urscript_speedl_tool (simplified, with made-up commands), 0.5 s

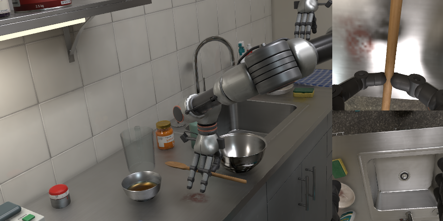R 556 316 1714, 0 100 0, -60 0 -80, 126, tips 0 -75 145, 23 74 147, 0 74 147, -23 74 147. L 71 625 1157, -1 100 0, 59 0 80, 4, tips 0 13 129, 23 -88 141, 0 -9 131, -23 -87 141. Base. Camera 685, -4 32 95, 99 11 0

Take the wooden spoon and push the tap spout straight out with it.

right: speedl(in_tool([0.000, 0.000, 0.000, 0.00, 0.00, 0.00]), a=5)
right: rq_move(0)
right: set_thumb([0.000, 0.000, 0.000])
right: set_index([0.000, 0.000, 0.000])
right: set_middle([0.000, 0.000, 0.000])
right: set_ring([0.000, 0.000, 0.000])
left: speedl(in_tool([0.012, 0.048, -0.220, 0.00, 0.00, 0.00]), a=5)
left: rq_move(255)
left: set_thumb([0.000, 0.000, 0.000])
left: set_index([0.000, 0.000, 0.000])
left: set_middle([0.000, 0.000, 0.000])
left: set_ring([0.000, 0.008, 0.003])
set_base([0.000, 0.000, 0.000])
